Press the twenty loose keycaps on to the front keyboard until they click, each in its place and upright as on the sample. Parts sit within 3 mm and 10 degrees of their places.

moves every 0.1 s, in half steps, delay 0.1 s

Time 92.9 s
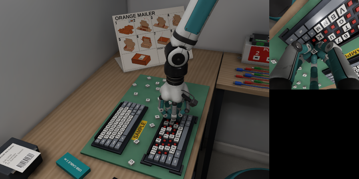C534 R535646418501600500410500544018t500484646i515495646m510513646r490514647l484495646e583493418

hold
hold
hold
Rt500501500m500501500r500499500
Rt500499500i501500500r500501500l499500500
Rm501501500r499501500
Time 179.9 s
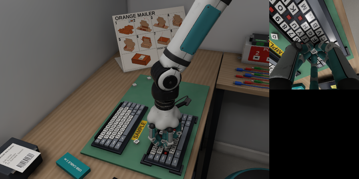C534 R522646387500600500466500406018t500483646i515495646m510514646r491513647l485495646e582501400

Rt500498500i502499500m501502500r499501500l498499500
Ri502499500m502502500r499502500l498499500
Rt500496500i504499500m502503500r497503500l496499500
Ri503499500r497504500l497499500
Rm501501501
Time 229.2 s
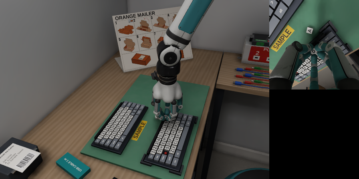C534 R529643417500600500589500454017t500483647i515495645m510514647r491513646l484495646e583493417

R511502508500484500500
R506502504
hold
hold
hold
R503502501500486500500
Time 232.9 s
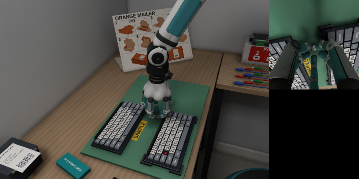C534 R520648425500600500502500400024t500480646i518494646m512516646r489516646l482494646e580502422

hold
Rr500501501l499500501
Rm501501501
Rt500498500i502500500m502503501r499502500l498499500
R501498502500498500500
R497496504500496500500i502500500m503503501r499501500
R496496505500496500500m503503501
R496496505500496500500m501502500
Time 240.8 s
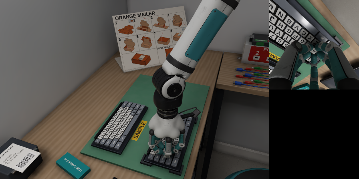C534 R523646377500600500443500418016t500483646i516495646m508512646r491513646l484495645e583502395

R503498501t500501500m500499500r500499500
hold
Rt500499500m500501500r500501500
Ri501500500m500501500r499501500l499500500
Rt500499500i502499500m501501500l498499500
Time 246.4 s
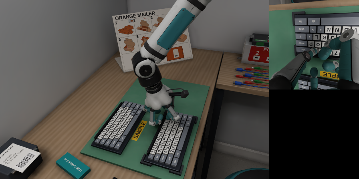C534 R529646417533594508408534479020t500500647i526492608m516522608r484521608l474492609e576512415

R508488503
R523484502
R539490502
R532510501
R513524500
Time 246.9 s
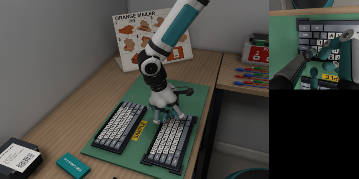C534 R535646418533594508408534479020t500500647i526492608m516522608r484521608l474492609e578507415

R503522501
R503516501
R504502500
R505488497
R515484481
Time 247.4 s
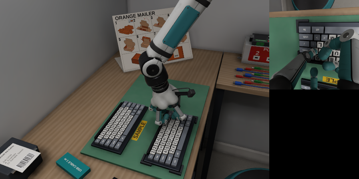C534 R535645417533594508408534479020t500500647i526492608m516522608r484521608l474492609e578507415

R523490466
R519510472
R509526491
R503522501
R504516503
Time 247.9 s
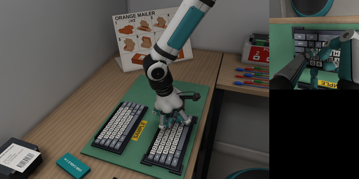C534 R538646413533594508408534479020t500500647i526492608m516522608r484521608l474492609e578506412

R504502503
R504488495
R510484468
R514490444
R512512458
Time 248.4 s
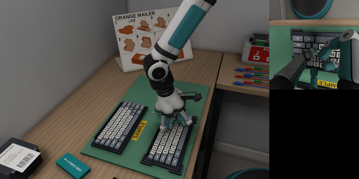C534 R539645406533594508408534479020t500500647i526492608m516522608r484521608l474492609e579504409

R506528486
R503520501
R504516503
R504502503
R501488497
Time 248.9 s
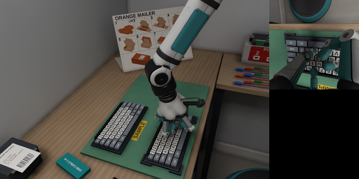C534 R539646404533594508408534479020t500500647i526492608m516522608r484521608l474492609e579506407

R488484468
R477490442
R485512454
R496526484
R503520501
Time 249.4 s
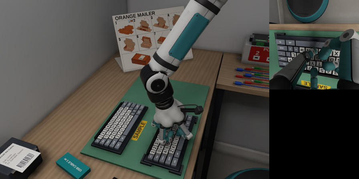C534 R535646395533594508408534479021t500499647i526492608m516522608r484521608l474492609e578509403

R505516504
R504502503t500501499
R503488505
R491484518
R480490531
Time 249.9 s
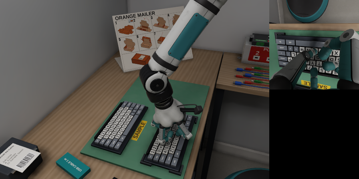C534 R534645398533594508408534479020t500500646i526492608m516522608r484521608l474492609e579508403

R486512525
R496526509
R503520501
R504514500
R504500500
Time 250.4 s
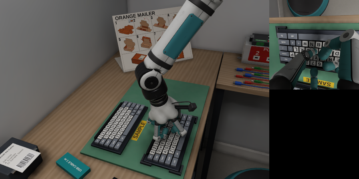C534 R532646400533594508408534479020t500500646i526492608m516522608r484521608l474492609e577511405

R506486504
R512484519t500500501
R516488530
R515496524
R506496508
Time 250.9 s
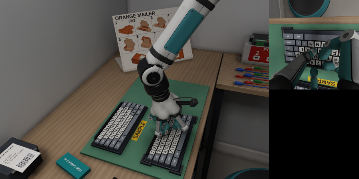C534 R534644404533594508408534479020t500500647i526492608m516522608r484521608l474492609e578507408

Rt500500499
hold
R503502501
R501516502
R500528500
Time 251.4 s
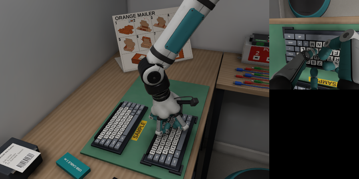C534 R534646404533594508408534479020t500500646i526492608m516522608r484521608l474492609e578508407

R500520500
R502514499t500501500
R504500500
R502488504
R492484520t500502500
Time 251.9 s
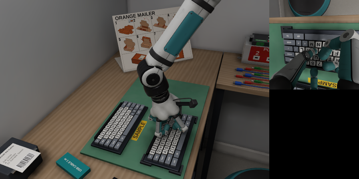C534 R533645404533594508408534479020t500500647i526492608m516522608r484521608l474492609e578509408

R484490535t500501500
R488510529t500500499
R497528511t500499500
R503522501t500499500
R505516502
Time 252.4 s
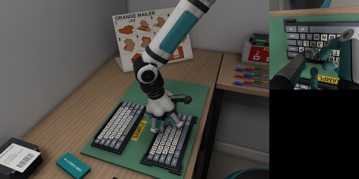C534 R531646409533594508408534479020t500500647i526492608m516522608r484521608l474492609e577511410

R505502502
R501488502
R482484500
R468490499
R477512498
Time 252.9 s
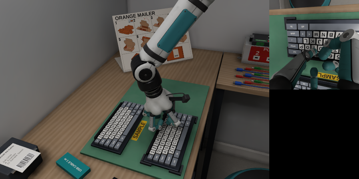C534 R526645409533594508408534479020t500500646i526492608m516522608r484521608l474492609e576512410

R493528499
R502520499
R504516500
R504502500
R506488495t500502499
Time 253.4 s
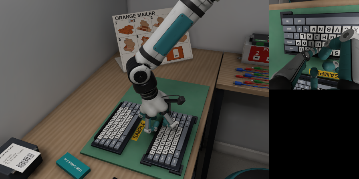C534 R525646408534594508408534479021t500499647i526492608m516522608r484521608l474492609e576515410

R510484468
R516490444
R514510457
R505526484
R502522499
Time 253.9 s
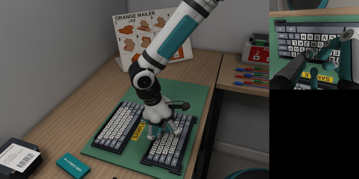C534 R527646400533594508408534479021t500499647i526492608m516522608r484521608l474492609e576514406

R504516503t500501500
R505502502
R499488498
R476484483
R456490471
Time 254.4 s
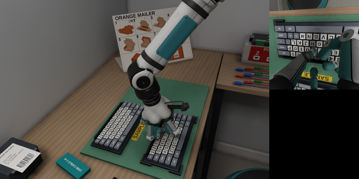C534 R523645397533594508408534479020t500500647i526492608m516522608r484521608l474492609e576515405

R468512476
R489528492
R503520501t500499500
R505516502
R505502502t500501499
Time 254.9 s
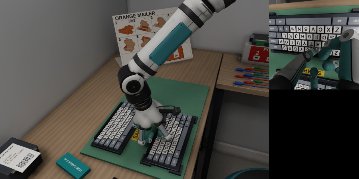C534 R519646395533594508408534479021t500499647i526492608m516522608r484521608l474492609e575522404

R508488498t500502499
R518484486
R527490475
R524510481
R511526495
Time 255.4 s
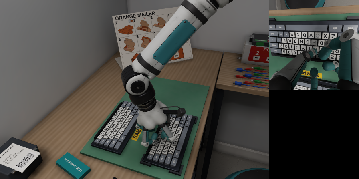C534 R523646391533594508408534479021t500501646i526492608m516522608r484521608l474492609e576518401

R503522501t500499500
R503516501
R504502503
R507488501t500501500
R522484500
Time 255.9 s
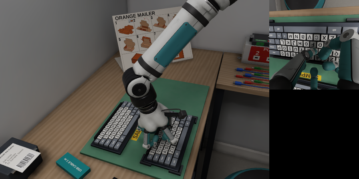C534 R524645391533594508408534479020t500500646i526492608m516522608r484521608l474492609e576518401

R537488497
R530510498
R513526498
R503522501
R503516501
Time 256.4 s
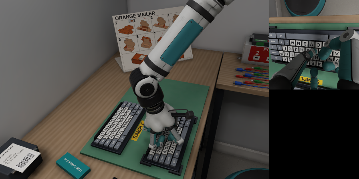C534 R528646391533594508408534479020t500500647i526492608m516522608r484521608l474492609e577515401

R504502500
R506488499
R517484485
R527488475
R521494480
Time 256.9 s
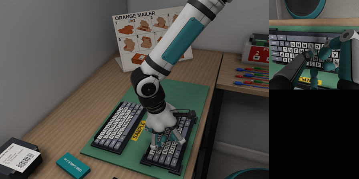C534 R531645387533594508408534479020t500500646i526492608m516522608r484521608l474492609e578511399

hold
hold
R503498501
R503500501
R503514501
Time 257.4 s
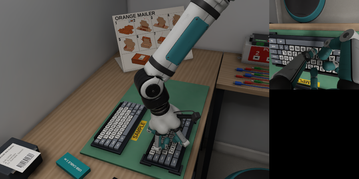C534 R532645387533594508408534479020t500500646i526492608m516522608r484521608l474492609e579511398

R501528502
R501522502
R503516501
R503502501
R501488502
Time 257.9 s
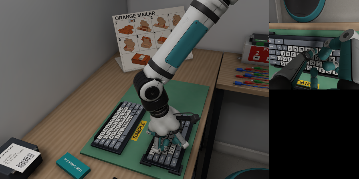C534 R531646387534594508408534479020t500500647i526492608m516522608r484521608l474492609e578513398

R482484500
R468490499
R478512500
R494526501
R503520501
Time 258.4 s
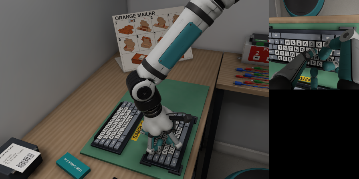C534 R526646386533594508408534479021t500499647i526492608m516522608r484521608l474492609e577517398

R504516500
R504502500
R501488502
R484484504
R471490506
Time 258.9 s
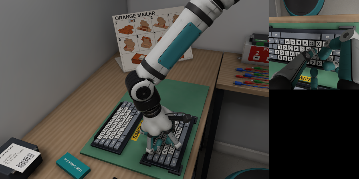C534 R524645387533594508408534479020t500500646i526492608m516522608r484521608l474492609e577517399

R480512506
R495526503
R503520501
R505516502
R505502502
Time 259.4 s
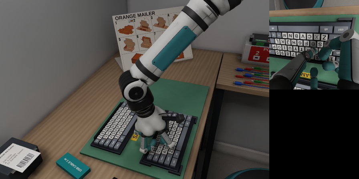C534 R521646387533594508408534479020t500500647i526492608m516522608r484521608l474492609e576522399

R501488502
R485484501
R469490500
R477512498
R493528499
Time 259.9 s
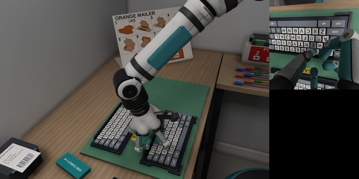C534 R516646387533594508408534479020t500500646i526492608m516522608r484521608l474492609e576526400

R503520501
R505516502
R505502502
R507488496
R510484468
